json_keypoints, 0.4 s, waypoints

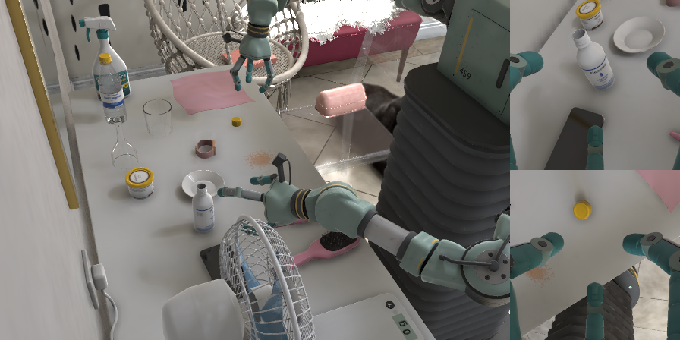R 424 -509 124, 16 7 -98, -95 -25 -17, 61, tips 0 -41 146, 33 19 147, -33 19 147. L 609 -49 138, 54 -73 -43, -75 -64 15, 104, tips 0 60 147, 52 -30 147, -52 -30 147. Camera 871 706 917, -27 -71 -65, -94 35 2
{"right": {"points": [404.9, -517.9, 242.6, 462.8, -499.2, 131.5, 385.3, -519.5, 117.5], "thumb": [0.0, -40.8, 146.5], "index": [32.7, 18.6, 146.6], "middle": [-32.6, 18.6, 146.6]}, "left": {"points": [544.4, 38.4, 189.7, 562.4, -88.7, 147.6, 655.4, -8.9, 128.9], "thumb": [0.0, 60.1, 146.6], "index": [52.1, -29.7, 146.9], "middle": [-52.1, -29.5, 146.9]}}

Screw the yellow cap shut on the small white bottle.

{"right": {"points": [473.4, -500.6, 203.1, 505.7, -474.4, 83.3, 441.7, -525.8, 82.9], "thumb": [0.0, -39.4, 146.5], "index": [34.2, 19.3, 146.6], "middle": [-34.2, 19.3, 146.6]}, "left": {"points": [561.4, 37.9, 117.3, 587.7, -92.4, 93.6, 683.7, -14.0, 93.0], "thumb": [0.0, 59.6, 146.8], "index": [52.4, -29.8, 146.9], "middle": [-52.3, -29.6, 146.9]}}
